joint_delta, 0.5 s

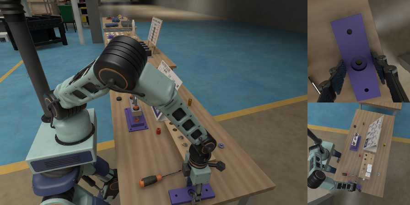R joints 54 52 31 104 -43 36 8, 451 -246 25, 1 -1 -100, -8 -100 0, 56. Torso joints 358. Base. Camera 194 -592 699, 22 82 -53, 96 -26 0

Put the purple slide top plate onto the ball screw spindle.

R532403579574529542460487 T501 B500500500
